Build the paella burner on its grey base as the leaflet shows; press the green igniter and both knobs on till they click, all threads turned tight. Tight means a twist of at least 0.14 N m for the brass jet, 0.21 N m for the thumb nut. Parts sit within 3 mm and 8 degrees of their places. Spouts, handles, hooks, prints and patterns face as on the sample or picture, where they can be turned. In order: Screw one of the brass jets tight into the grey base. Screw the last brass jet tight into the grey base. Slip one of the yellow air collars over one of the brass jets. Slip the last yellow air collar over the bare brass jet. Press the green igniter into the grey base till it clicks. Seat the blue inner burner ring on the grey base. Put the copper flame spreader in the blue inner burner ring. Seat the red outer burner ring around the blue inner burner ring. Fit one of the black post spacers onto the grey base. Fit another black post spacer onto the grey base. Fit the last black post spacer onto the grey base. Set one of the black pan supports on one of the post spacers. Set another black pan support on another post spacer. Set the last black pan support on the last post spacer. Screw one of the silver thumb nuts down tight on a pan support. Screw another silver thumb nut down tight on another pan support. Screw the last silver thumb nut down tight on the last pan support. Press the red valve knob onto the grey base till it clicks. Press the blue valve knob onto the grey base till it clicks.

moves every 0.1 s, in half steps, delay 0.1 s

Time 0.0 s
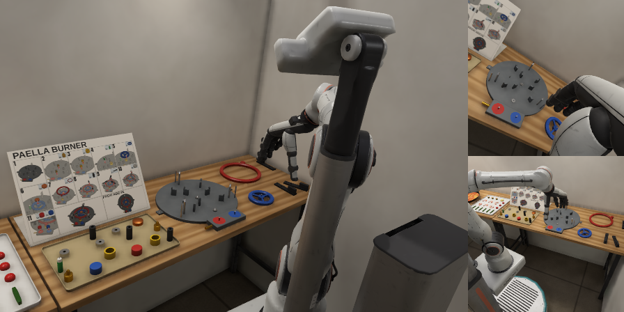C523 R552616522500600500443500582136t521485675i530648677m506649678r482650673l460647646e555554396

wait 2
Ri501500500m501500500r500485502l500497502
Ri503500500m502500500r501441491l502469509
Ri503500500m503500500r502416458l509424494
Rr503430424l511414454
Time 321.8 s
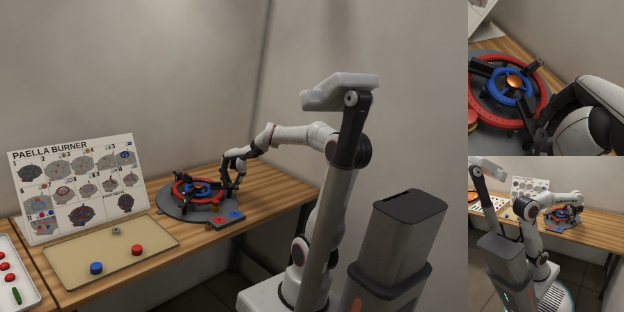C523 R520667583496600503423495563020t522545677i534589678m509584679r486557594l470555585e587578471

R502502498500520500500t502525491i498486495m499490494r500500496l501501497
R502500498500528500500t504538485i497479493m499484491l501501496
R500500498500534498500t505543482i496477492m498481490r500500496l501501496
R500500498500536498500r500500496l501501496
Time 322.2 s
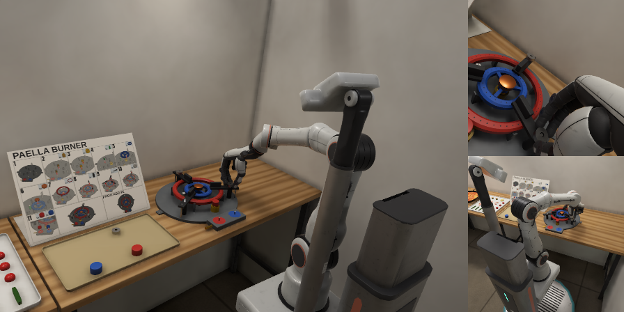C523 R520668583497600503437496578015t519548676i535586677m509583677r486557590l470556581e589579468

R502500498500536500500t509541482m499481490r500500496
R500500500502530500500r500501496l501501497
R498500500502516498500m501486493r500501496l500501497
hold
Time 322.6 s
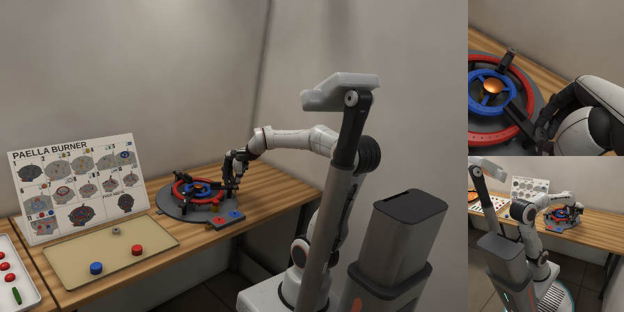C523 R520668583497600504454495589011t517550675i535586678m508579675r486558586l470557577e591579467

Rt511539483i495477491r499501496l500501497
hold
R496498500498504500500r499501497l500501497
R496498498498514500500
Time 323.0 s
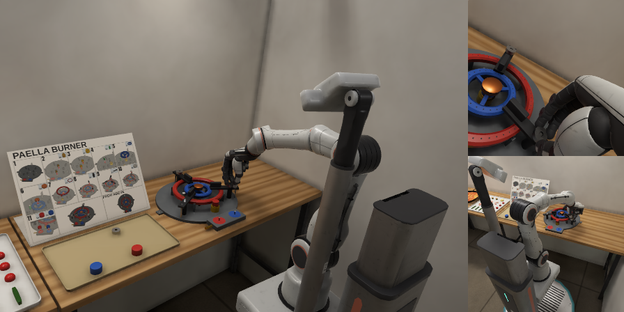C523 R521668583498600504454495589012t518550675i535587678m509579675r486558581l469559574e591579467

R496498498500522500500t512540482m499487494r500502498
R496500498500530500500
R496498498500532500500
R496498500500530500500t516539482m499486493r500502499
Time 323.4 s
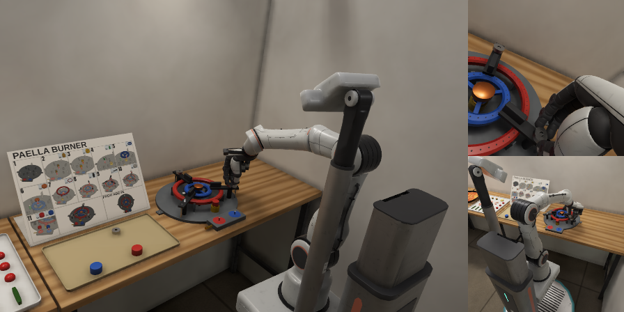C523 R520668583499600504473496596011t514551675i535586678m509580676r486560579l469559572e592579468

R498498500500524500500
R498498500500514500500
Rt520539483i495477491
hold
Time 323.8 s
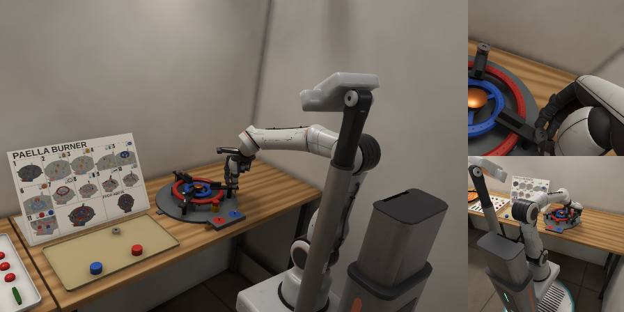C523 R520668583499600504483495599011t513551675i535586678m509580676r486561579l469559572e592579469

Rt521540482i494476490
Rt515527490i496484494m499490495
Rt504506498i499496499m500498499
R498496500t500499500i501501500m500501500
Rt500499500i500502500m500501500
Rt501499500i500502500m500502500
Rt501499500i500502500m500502500
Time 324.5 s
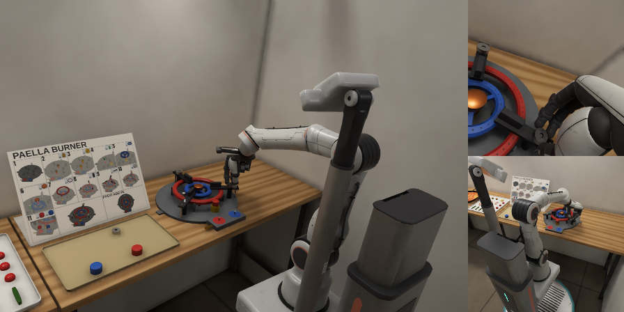C523 R520668583499600504484496599016t512548675i536588678m509582676r486561579l469559572e592579469

Rt504493500i499507500m500508500r500499502l500499502
Rt508489501i499509500m500513501r500495505l501496504
Rt510488501i499506500m500512501r500499507l501497507
Rt505495501i499501500m500506501r500499505l501499504
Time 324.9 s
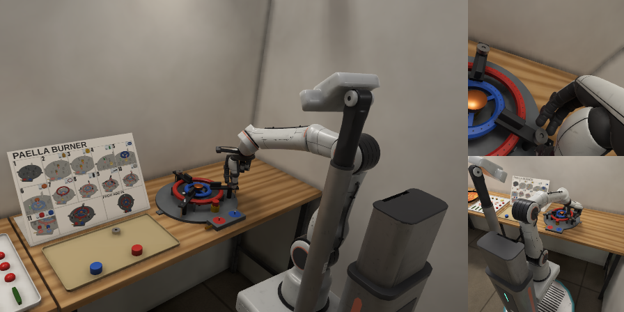C523 R520668583499600504484496599029t516542675i535594678m509590677r486559581l469558574e592579469

Rt502500500m500500501r500499509l501500503
R502496500t500502500l500500502
R502486500m500499500r500499506l500500502
R498474496500498500500t500498501i500503501m500503500l500500502
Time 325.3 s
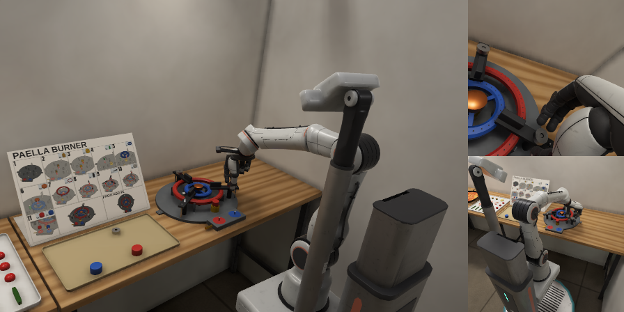C523 R520667583499600504484496599037t521537676i534595678m509595678r486557592l469556580e592579469

R487460489500494500500i500503501m500503500l501500502
R474456478500486500500i500502500l501500502
R457472464500476500500l500500503
R441492451498468500500
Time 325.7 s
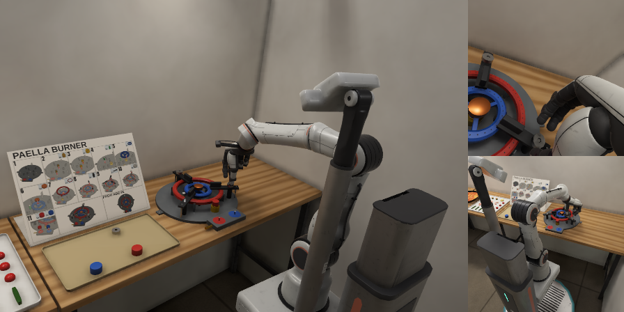C523 R517660580499600504479495598041t521535677i534598679m509598678r486557594l470556582e594579467

R433500444498466500500l500500502
R430500442498464500500
R428500440498462500500
R428500442498462502500
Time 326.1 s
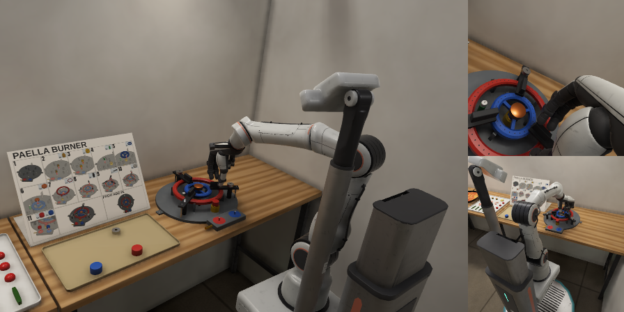C523 R503659569499600504456496590042t521535677i534597678m509598678r486557594l469556585e595579468

R428500442498462502500
R428502442496462502500
R428500442496462502500
R428500440496462502500
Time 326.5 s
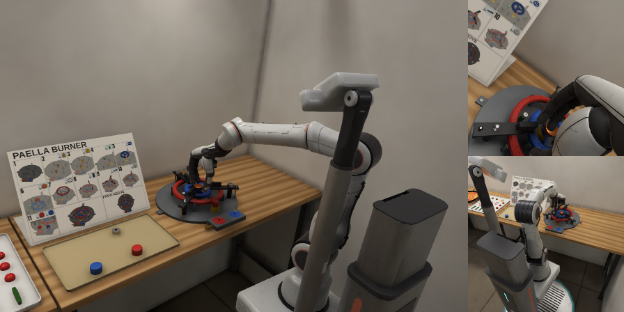C523 R487659557499600503432497574042t521535677i534597678m509598678r486557594l469556585e594579471

R428500440498462502500
R430500442498464502500
R428500442496464502500
R428500442496464500500
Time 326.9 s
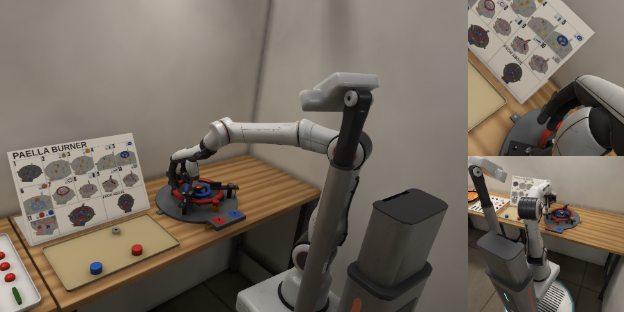C523 R471659544499600503415498552042t521535677i534597678m509598678r486557594l469556585e589578475

R428500442496462500500
R428500442498462502500
R430500442498462502500
R430500442496464502500
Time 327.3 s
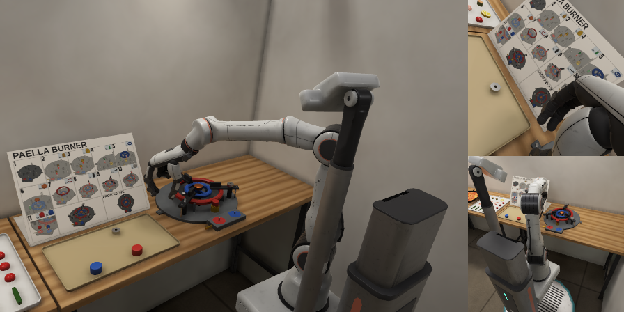C523 R455659532500600501403499526042t521535677i534597678m509598678r486557594l469556585e580578480

R430500442496464502500
R428500442498464502500
R428500442498462502500
R431504444498464500500
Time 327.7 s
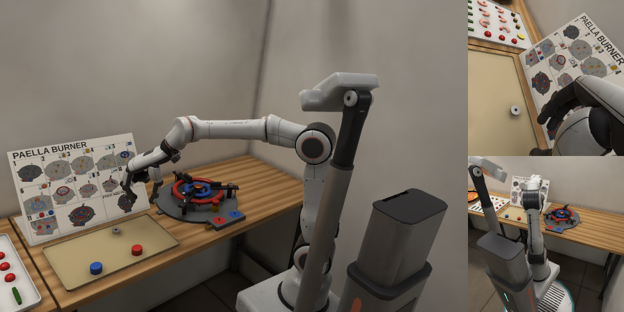C523 R438659518500600501400500495042t521535677i534597678m509598678r486557594l469556585e564581486

R439516449498468500500
R450532458496474502500
R467550473496482502500
R485556487498492502500
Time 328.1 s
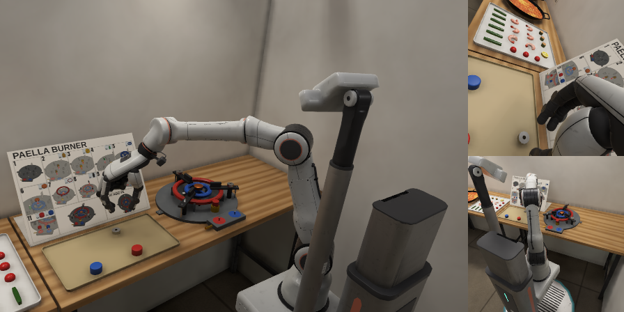C523 R425664508501600500404501473042t521535677i534598678m509598678r486557594l469556585e552585489

R495548494
R502530500
hold
hold
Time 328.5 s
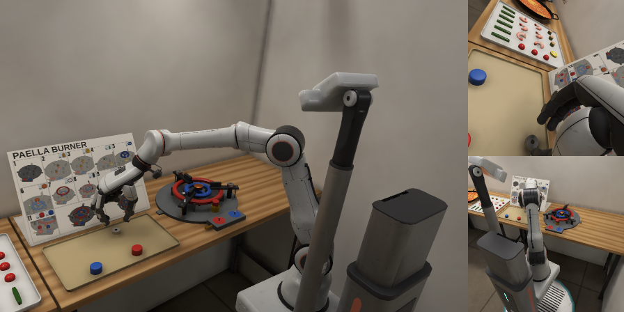C523 R424673507500600500404500471042t521535677i534598678m509598678r486557594l469556585e550586489

hold
hold
R502508500
R502520500
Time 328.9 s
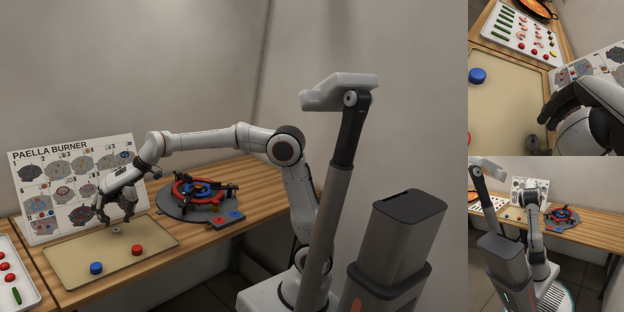C523 R424673507500600500404500471042t521535677i534598678m509598678r486557594l469556585e550586489

R502536500
R500542502t500504500i500497500m500497500
R502536502t500510500i500491500m500491500
R502522500t500513500i500488500m500487500
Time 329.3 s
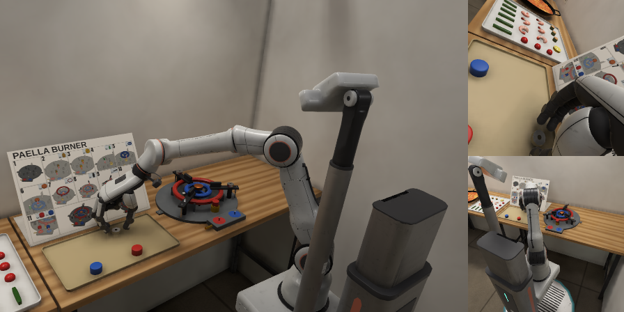C523 R424681507500600500404500471038t521537677i534596678m509596678r486557594l469556585e548587490

R502508500t500512500i500488500m500488500
Rt500506498i499497499m500497499r500500499l501500499
Rt501513496i499496498m500497497r500501496l501500497
Rt502519493i498493497m500494496r500500496l501500496
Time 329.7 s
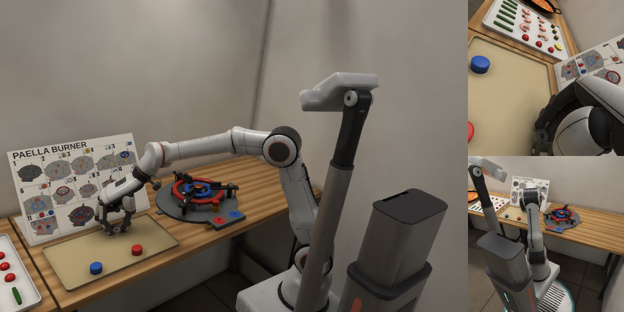C523 R424683507500600500404500472019t521546677i534587678m509586678r486557592l470556584e548587490

Rt502519494i499491497m500492497r500500496
Ri498490497r499500496l501501496
Rt501517495r499500496
Rr500501496l501501497
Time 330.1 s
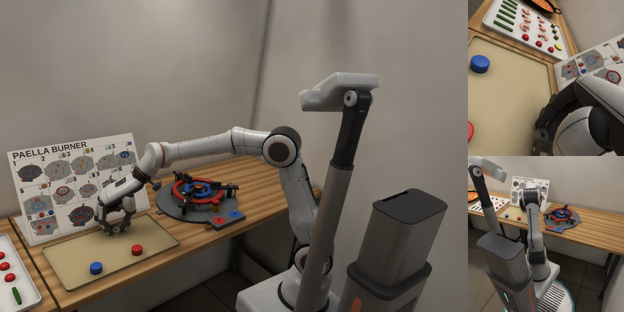C523 R424683507500600500404500472017t522548676i534586678m509586677r486557587l470557579e548587490

Rr500501496l500501497
hold
R502500500r500501496l500501497
R502492500
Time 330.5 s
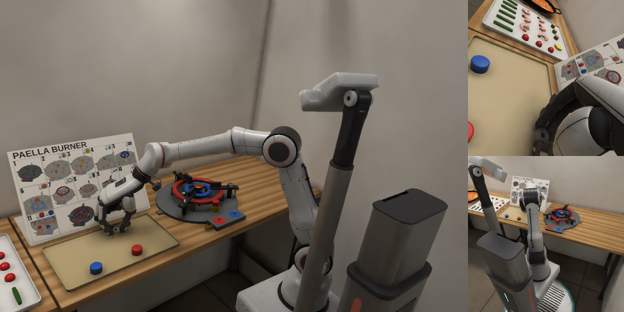C523 R424683507500600500404500472017t522548676i534586678m509586677r486558583l470558576e548587490

R502478500r499501497l500501497
R502452500
R504432500500498502500r499502499
R508422503500496500500
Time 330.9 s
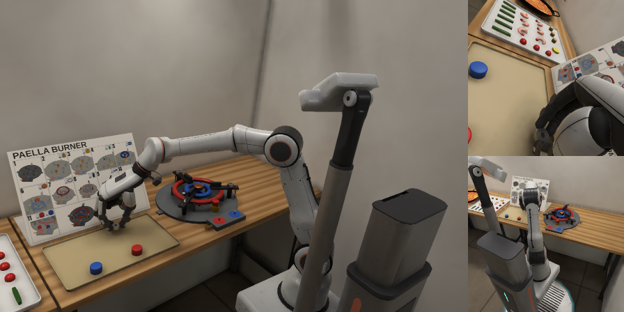C523 R424674507499600500404499471017t522548676i534587678m509586677r486559580l469559573e550586489

R515418509500494500500
R532430521500486500500
R551448535500478498500
R567474548500470498500
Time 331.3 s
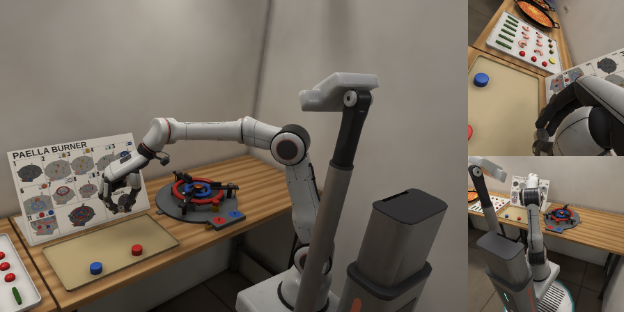C523 R430660512499600500408499461017t522548676i534587678m509586677r485560580l469559572e555584490

R575492553498466498500
R582500557498464498500
R582500557500464498500
R582500557500464496500
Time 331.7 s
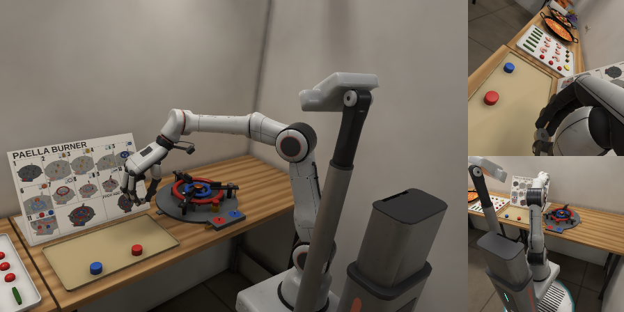C523 R444659521498600500419499442017t522548676i534587678m509586677r485560580l469559572e558584493

R582500557500464496500
R580500557498464496500
R579498555498464496500
R575500553500466496500
